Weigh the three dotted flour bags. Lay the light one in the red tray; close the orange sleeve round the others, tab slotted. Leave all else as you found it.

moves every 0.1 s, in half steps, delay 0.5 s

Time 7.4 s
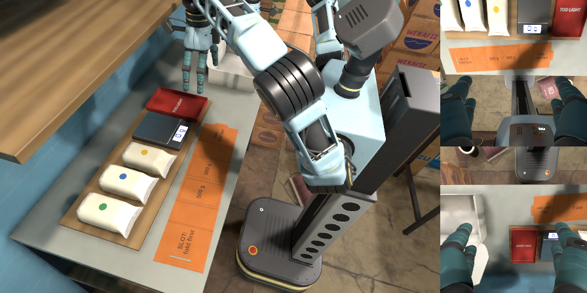C550 R530618474500600500472500404112t519434631i519566631m481566631r481434631e595585506 L494604400505600498528501596112t519566631i519434631m481434631r481566631e533568340

R478612467461498511500t500511500i500489500m500489500r500511500 L522586531545496491500
R476614468459498511500t500512500i500488500m500488500r500512500 L522584531545498491500
R476616468459498511500t500512500i500489500m500489500r500511500 L520586529547498491500e474548442
R474616468459498513500t500512500i500489500m500489500r500511500 L520586529547496489500
R476616468461498513500t500505500i500489500m500489500r500511500 L520586529547496489500
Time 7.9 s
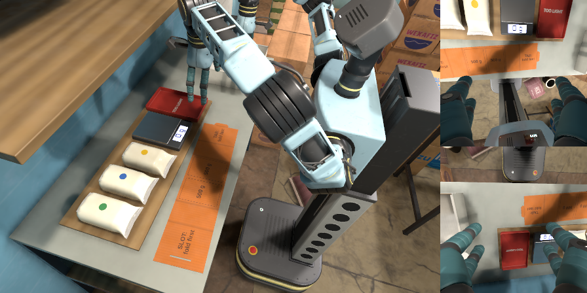C550 R526632470497599484474484405086t519449631i519552631m481552631r481448631e595594511 L496616405509598518526481595112t519566631i519434631m481434631r481566631e528572329

R476616468461498513500t500504500i500495500m500495500r500505500 L520586531547496489500
R476614468463498511500i500499500m500499500r500501500 L520586531545496491500
R476612470465498510500t500507499i500493499m500493499r500507499 L518588531545496491500
R480608473469498510500t500501500i500499500m500499500r500502500 L518590531545496491500
R485600479474500508500i500498500m500498500r500502500 L518590531547496491500
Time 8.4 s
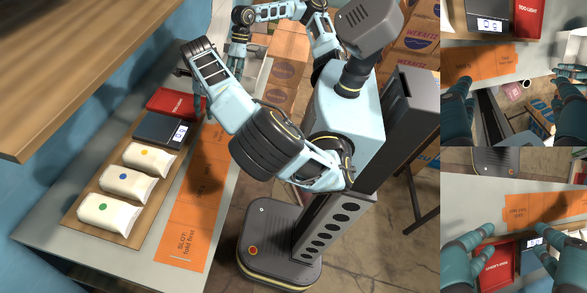C550 R521655463491590457478456413052t519468631i519536631m481536631r481464631e596607517 L500634413514587547522451584112t519566631i519434631m481434631r481566631e523581316

R491586487484500505500 L520590531547496491500
R495568492 L520592533545496491500
R500544496496500502500 L521594537543496491500
L521594541539496491500
L519586547532496494500
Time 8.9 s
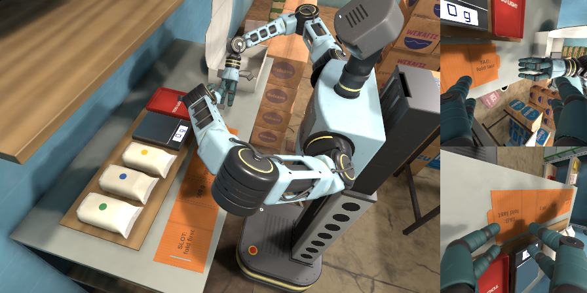C550 R515678456486575435483434427037t519474631i519528631m481528631r481473631e592617518 L503651420518566572516425565112t519566631i519434631m481434631r481566631e515596309

L518574551520496497500
L516560553512498497500
L513546549
L510530533
hold
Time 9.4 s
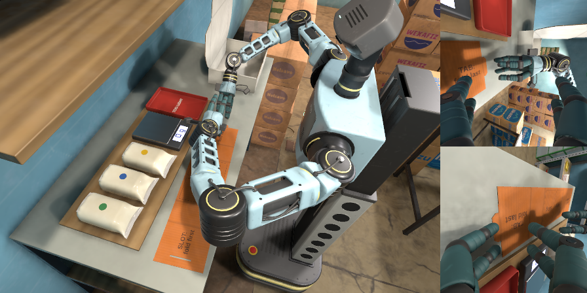C550 R514691454485569429485428432040t519472631i519528631m481528631r481472631e589622518 L507669428521540589509408539112t519566631i519434631m481434631r481566631e509624307

hold
L502502500
hold
hold
hold
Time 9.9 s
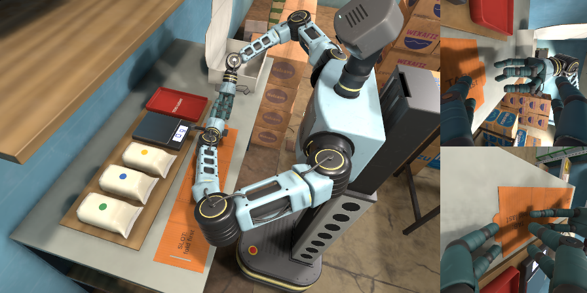C550 R514691454485569429485428432040t519472631i519528631m481528631r481472631e588623518 L510681438521531593506405530112t519566631i519434631m481434631r481566631e508641314

L502498498
R502498498 L504498496
hold
hold
R502498498 L502498498
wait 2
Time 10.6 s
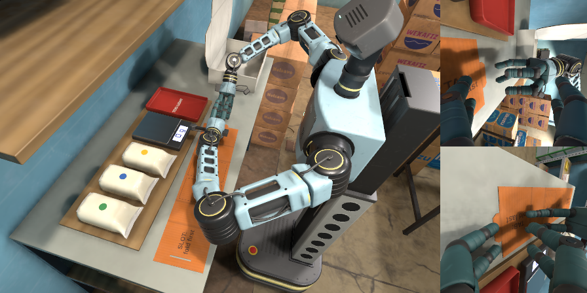C550 R514691454485569429485428432040t519472631i519528631m481528631r481472631e588623518 L510682439520531593506405530112t519566631i519434631m481434631r481566631e508642315

R502508496 L502506498
R502518494 L502514498
R501524492 L502520498
R501524492 L502522498
R501518492 L502520498
R499514492 L502516496
R499508490
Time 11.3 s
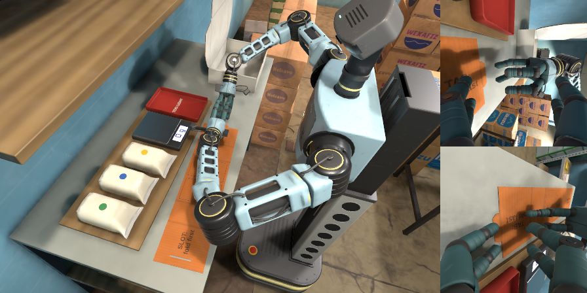C550 R514692454485569429485428432040t519472631i519528631m481528631r481472631e588623518 L511682439520531593506405530112t519566631i519434631m481434631r481566631e508642315

R499504486
R497500484
R499498484 Li500497499m500497499
R499498488 Li500496498m500496498
R499496490 Li500495498m500495498
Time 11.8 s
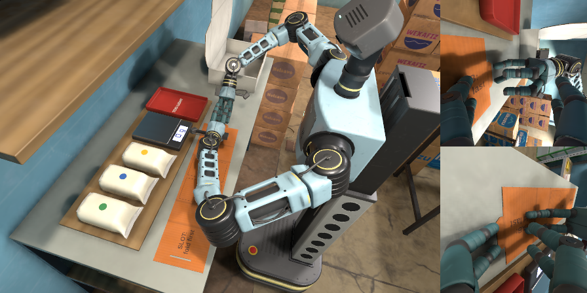C550 R514696453485569429485428433040t519472631i519528631m481528631r481472631e586624517 L511686439520531593506405530112t519566631i519436632m481436632r481566631e509645315

R499494492
R500490494 Li500494498m500494498
R502488494t500503500
R502488494t500503499r500503499 Li500494498m500494498
R499488492t500504499 Li500493497m500493497
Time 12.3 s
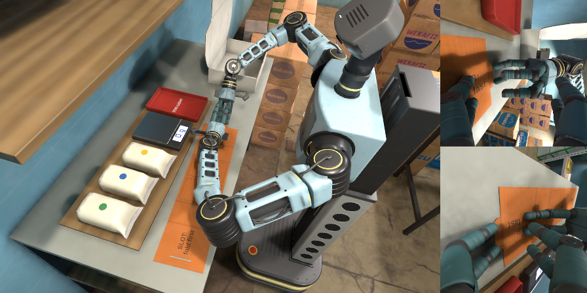C550 R513696451485570430485428432041t519471631i519528631m481528631r481471631e585624517 L511686438520531593507405530112t519566631i519437632m481437632r481566631e509645315

R499488488496500500500r500504499
R499490486t500502500r500502500
R499492486494500502500t500499500 Li500492497m500492497
Rr500499501
R500496498r500499500 Lm500492497
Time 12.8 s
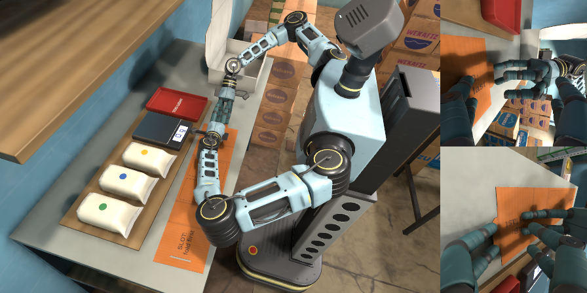C550 R513694450485570430485428432042t519470631i519528631m481528631r481470631e585623517 L511686438520531593507405530112t519566631i519436632m481436632r481566631e509645315

R503498510498500500500 Li500491496m500491496
R505500520
R507506522502500500500
R505514518504500500500 Li500491496m500491496
R502518506506500500500
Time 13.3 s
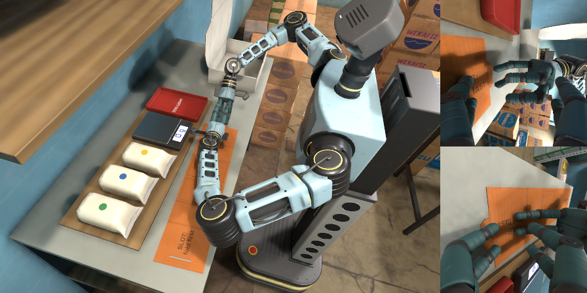C550 R513693448484567428486426434040t519472631i519528631m481528631r481472631e585623517 L511686438520531593507405530112t519566631i519436632m481436632r481566631e509645315

R500516496 Li500491496m500491496
R497508488 Lm500490495
R497500482 Li500490495
R497494482496500500500
R497488482492500501500
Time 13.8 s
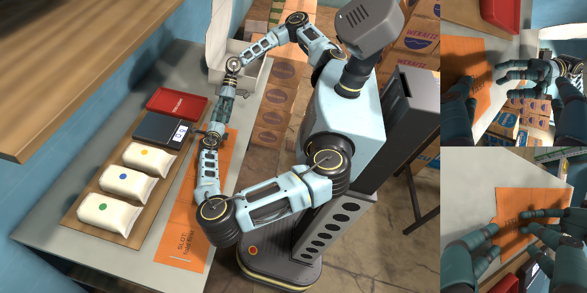C550 R514694451484568428486427434040t519472631i519528631m481528631r481472631e587624517 L511686439520531593507405530112t519566631i519435632m481435632r481566631e509645315

R497488484488500503500
R499490484488500503500 Lm500490496
R499496484488500503500 Li500490496
R499500484490500503500
R499508486 Lm500489495
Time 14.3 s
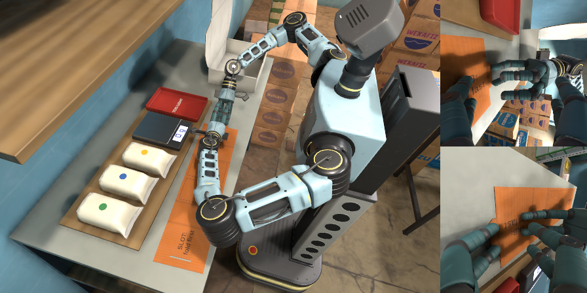C550 R513695449484568429485427433040t519472631i519528631m481528631r481472631e585624517 L511686439520531593507405530112t519566631i519435631m481435631r481566631e509645315

R497510490 Li500490495
R500510494
R500506496
R502498498 Li500489495
R502490500
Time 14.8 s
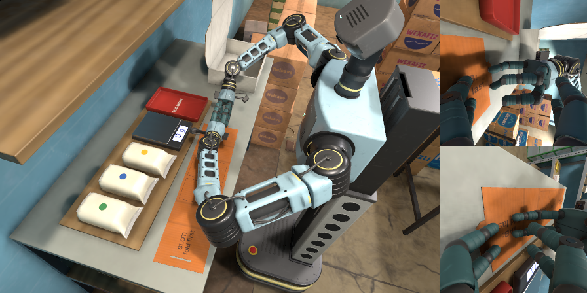C550 R512694446483562424487422439040t519472631i519528631m481528631r481472631e584626517 L511686439520531593507405530112t519566631i519434631m481435631r481566631e509645315

R502480502
R502472504
R503472510502500500500
R503474516504500498500 Lm500489495
R505482520508500497500
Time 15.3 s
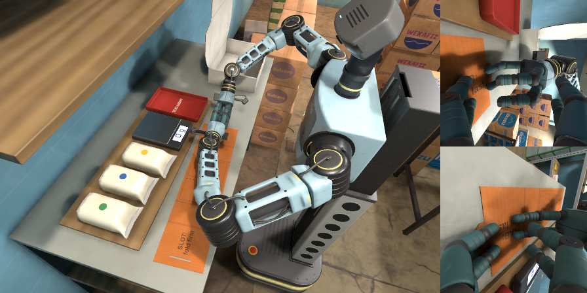C550 R512695445483562423487421440040t519472631i519528631m481528631r481472631e583627516 L511686439520530593506405530112t519566631i519434631m481434631r481566631e509645315

R506490524512500497500
R506502524514500497500
R506510524514500497500
R505512516510500497500
hold
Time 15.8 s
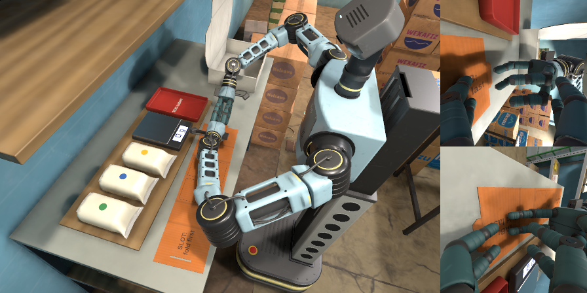C550 R513690447483563424486422439040t519472631i519528631m481528631r481472631e586625517 L511685439520530593507405530112t519566631i519434631m481434631r481566631e509645315

hold
hold
Lm500489494
hold
R500504500
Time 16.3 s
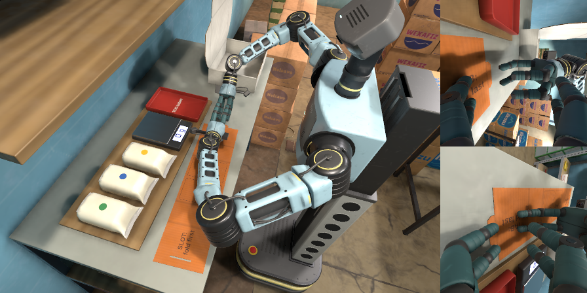C550 R514691452484569429485428433040t519472631i519528631m481528631r481472631e587623517 L511685439520530593507405530112t519566631i519434631m481434631r481566631e509645315

R498514504
R496520506 Lm500489495
R498522504
R500520502e490502497
R500516498e488500497
R500512494
R499506490 Lm500489496
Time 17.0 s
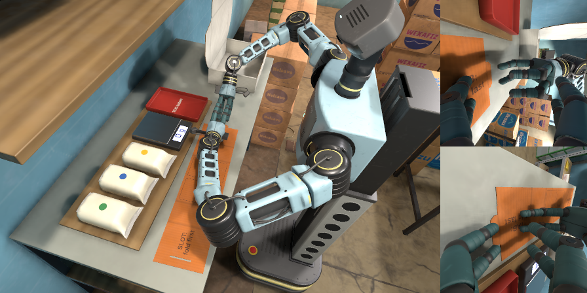C550 R514693452485569430485428432040t519472631i519528631m481528631r481472631e587623517 L511685439520530593507405530112t519566631i519434631m481434630r481566631e509645315

R497502486
R497500482 Li500490496
R497500484
R499500488t500500501
Rt500500501 Lm500489494
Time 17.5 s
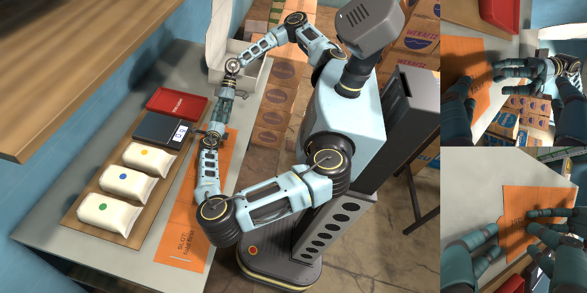C550 R513696452485569430485428432040t519472631i519528631m481528631r481472631e585624517 L511685439520530593507405530112t519566631i519434631m481434631r481566631e509645315

hold
hold
R499500492r500501501 Li500490495
R499496492
R499494492t500502501 Lm500489494
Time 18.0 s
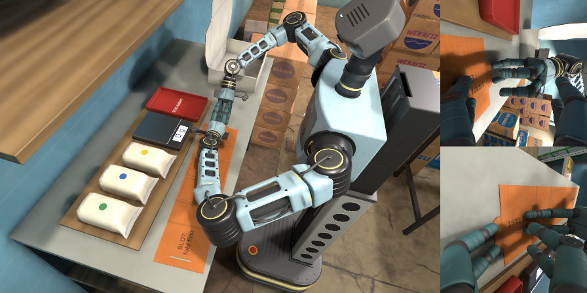C550 R513696451485570430485428432041t519471631i519528631m481528631r481471631e584624517 L511685439520531593507405530112t519566631i519434631m481434632r481566631e509645315

R499492492t500502500r500502500
R499490492t500504500
R499490492t500505499r500504499
R499492492r500505499
Rt500506499
Rr500505499 Li500490494
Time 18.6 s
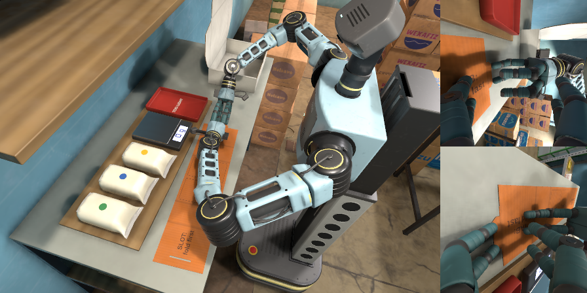C550 R513696451485570430485429432042t519470632i519528631m481528631r481470632e584623517 L511685439520531593507405530112t519566631i519434632m481434631r481566631e509645315

Rt500505499r500505499
Rt500505499
Rt500505499 Lm500490496
Li500490496
hold
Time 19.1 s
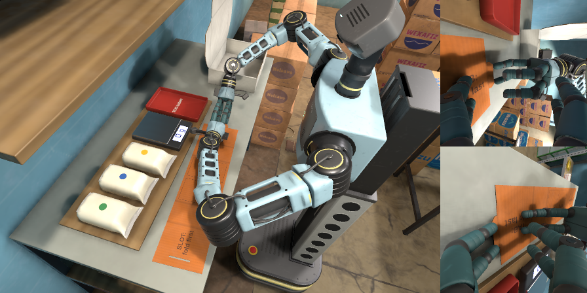C550 R513694450485570430485429432042t519470632i519528631m481528631r481470631e584623517 L511685438520531593507405531112t519566631i519434631m481434630r481566631e508644315

Li500491496
Rt500502500 Li500491496
Rr500500501
Rt500501500
Rr500499501
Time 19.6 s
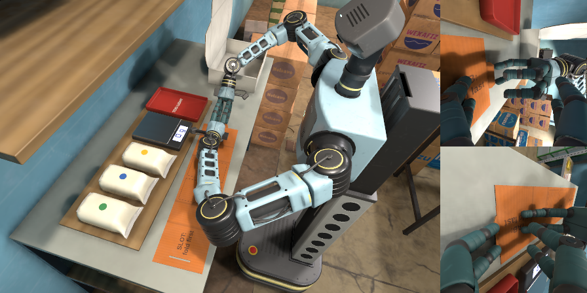C550 R513694450485570430485428432039t519473631i519528631m481528631r481474631e584623517 L511685438520531593507405531112t519566631i519433630m481434631r481566631e508644315

R499500492t500500501r500499501
R499496488496498502500t500499501r500499501 Li500491497
R497496484494498502500t500498501
R497496482t500498500r500501500
R497498484494498500500
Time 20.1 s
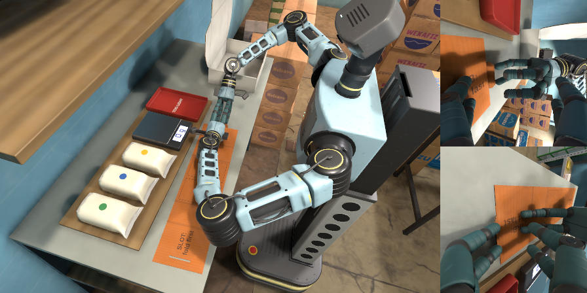C550 R513694450485570430485428432037t519474631i519528631m481528631r481474631e584623517 L511685438520531593507405531112t519566631i519434630m481434631r481566631e508644315

R499500490r500504500 Li500492496
R502502502r500504500 Lm500491496
R505506516t500499500
R505510520500500500500 Li500491495
R505514518502500500500r500499500
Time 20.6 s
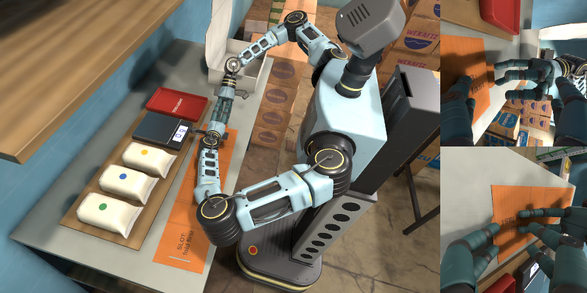C550 R512693449484569429486427433039t519473632i519528631m481528631r481469631e584623517 L511685438520531593507405531112t519566631i519433632m481433631r481566631e508644315

R502516506504500500500
R500516496504500500500
R499508486r500499500 Lm500490495
R499502482
R499494480496500500500
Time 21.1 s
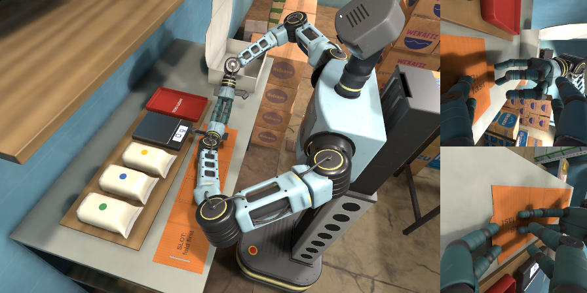C550 R513693450485568428486426434040t519472631i519528631m481528631r481474631e585624517 L511686438520531593506405530112t519566631i519435632m481434631r481566631e509645315

R496492478490500501500 Lm500490495
R496492476486500501500
R496494474486500503500t500502500
R496500472486500503500r500500501 Lm500491496
R496504478488500503500
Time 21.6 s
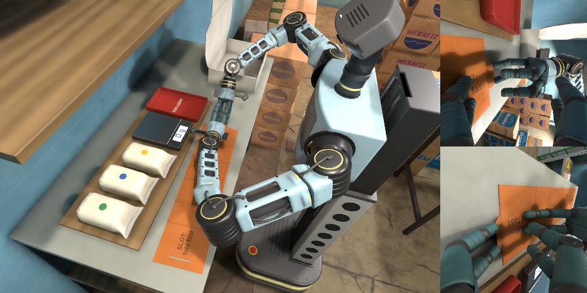C550 R513696450484569430486428432041t519471631i519528631m481528631r481472631e584624517 L511685438520531593507405531112t519566631i519434631m481434631r481566631e508644315

R497508486
R499512490
hold
R500506496t500499500
R500498498t500499500 Li500492497
